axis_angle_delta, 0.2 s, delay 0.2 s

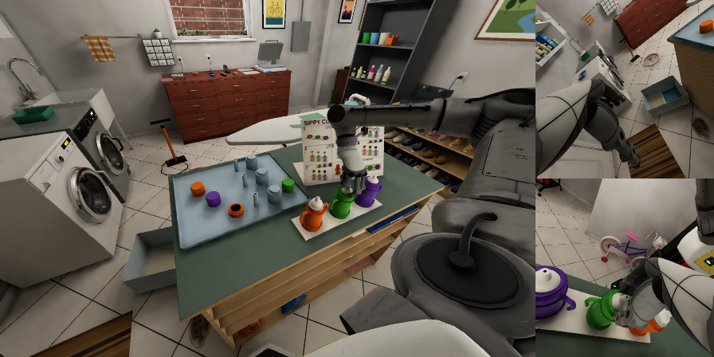R 415 -508 143, -1 1 -100, -96 30 1, 46, tips 14 20 134, 26 82 135, 6 82 135, -11 43 71. L 425 524 251, 0 0 -100, -100 0 0, 104, tips 9 10 133, 25 -112 135, 6 -113 135, -11 -113 131. Base. Head -27 40. Camera 129 -39 577, 68 -35 -65, -45 -89 0

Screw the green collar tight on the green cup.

right position: -0.2 0.1 -1.7; rotation: -0.11 0.02 -0.99 1.6; gripper: 4.6; thumb: 0.0 0.0 0.0; index: 0.0 0.0 0.0; middle: 0.0 0.0 0.0; ring: 0.0 0.0 0.0
left position: 0.0 0.1 0.0; rotation: -0.96 0.26 0.06 0.1
base: 0.0 0.0 0.0
